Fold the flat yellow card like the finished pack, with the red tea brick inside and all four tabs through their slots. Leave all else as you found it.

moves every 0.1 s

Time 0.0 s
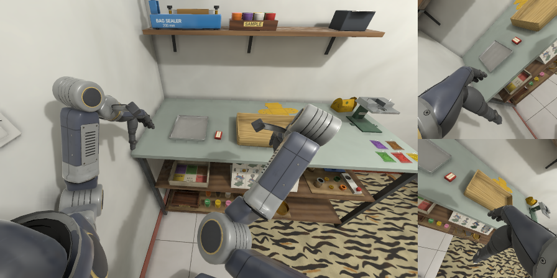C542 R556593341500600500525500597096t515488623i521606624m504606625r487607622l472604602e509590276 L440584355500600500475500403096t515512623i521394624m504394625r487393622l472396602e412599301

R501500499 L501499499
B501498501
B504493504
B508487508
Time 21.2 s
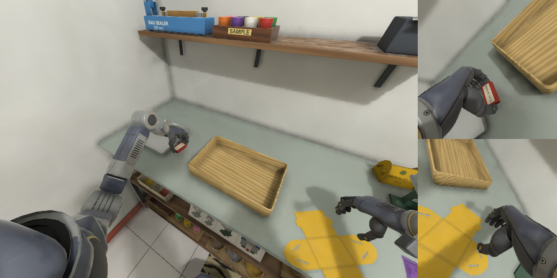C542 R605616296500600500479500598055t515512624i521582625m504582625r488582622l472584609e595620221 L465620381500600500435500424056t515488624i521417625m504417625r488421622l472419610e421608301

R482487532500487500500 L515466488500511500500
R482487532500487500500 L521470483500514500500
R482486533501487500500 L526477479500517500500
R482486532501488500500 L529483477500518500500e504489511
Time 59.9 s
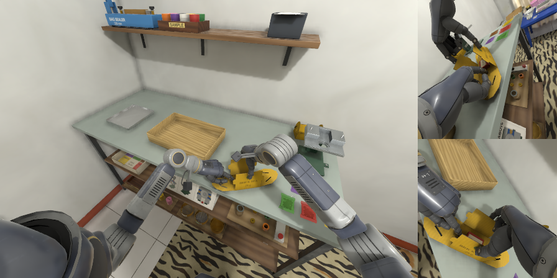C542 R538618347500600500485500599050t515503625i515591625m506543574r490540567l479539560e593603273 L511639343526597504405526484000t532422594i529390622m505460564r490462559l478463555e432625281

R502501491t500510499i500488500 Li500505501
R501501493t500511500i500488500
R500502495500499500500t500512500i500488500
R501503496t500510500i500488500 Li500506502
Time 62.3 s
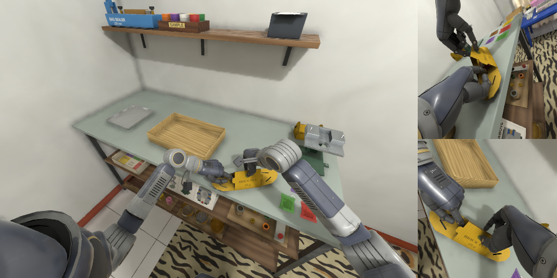C542 R538619344500600500484500599006t516530623i517558623m507543565r490540558l478540553e594605270 L511639343526597504405526484000t532422594i529390622m505460564r490462559l478463555e432625281

hold
Rt501499500 Li499506502
hold
hold
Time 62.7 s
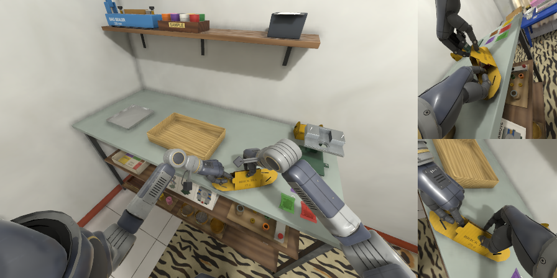C542 R538619344500600500484500599008t516529623i517559623m507543565r490540558l478540553e594605270 L511639343526597504405526484000t532422594i529390622m505460564r490462559l478463555e432625281

Ri499500500
L499503499
R500502500 L495501498
L489497496500499502500
R500502500t499501499i500499500 L481489494500496502500i500506501
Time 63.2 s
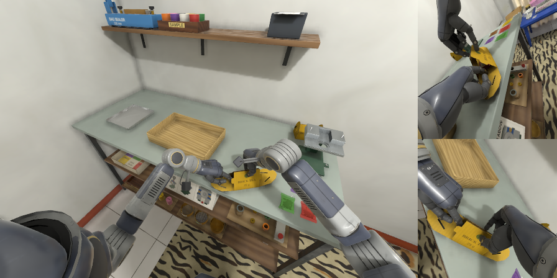C542 R538619344500600500484500599008t517529623i516560624m507543565r490540558l478540553e593605270 L508638342525597504405525484000t532422594i528392622m505460564r490462559l478463555e431625280

R499502500 L475482490500492502500
R499502500t499501500 L470480487500487502500i501498499
Rt500501500 L467483484499484502500i501495499
L465490484499483502500i500495499
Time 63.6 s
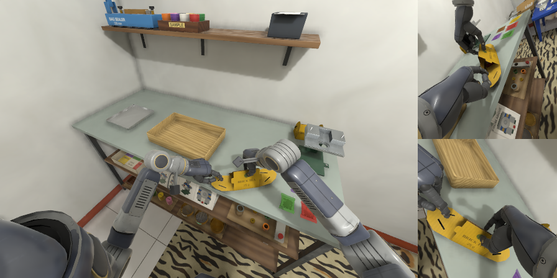C542 R538619344500600500484500599007t516529622i516559624m507543565r490540558l478540553e593605270 L496631337522597508408523467000t532422594i529393622m505460564r490462559l478463555e433629269

Rt500501500 L467497485499484502500
L474500488499488501500
L483501492499492501500
Ri500499500 L492502496
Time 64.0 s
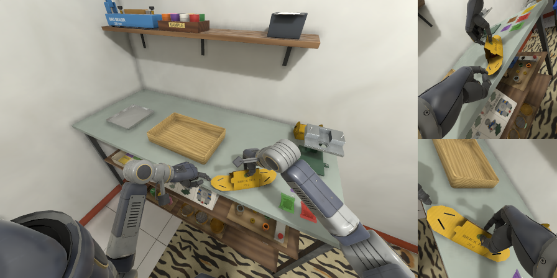C542 R538619344500600500484500599007t516530622i516559624m507543565r490540558l478540553e593605270 L485629333519598511416521450000t532422594i529391622m505460564r490462559l478463555e441632258

Ri501498500 L497502498
hold
hold
R500501499
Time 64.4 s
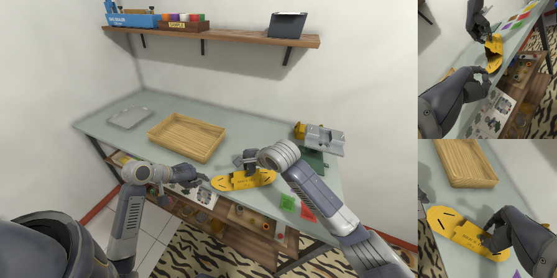C542 R538620344500600500484500599006t516530622i517558624m507543565r490540558l478540553e593605270 L484630333518598510416521450000t532422594i529391622m505460564r490462559l478463555e441632257

Rt501501500
L499505498
Ri500500499 L498509498
L499514498
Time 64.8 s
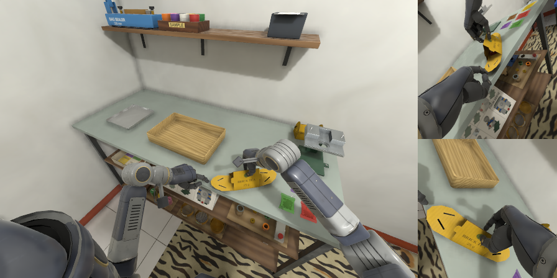C542 R538620344500600500484500599006t516530622i517558623m507543565r490540558l478540553e593605270 L483632332518598510416521450000t532422594i529391622m505460564r490462559l478463555e443633256

R500500499 L501517499500499500500
Ri499500500 L505513500
R500500500 L509506500
L511496500
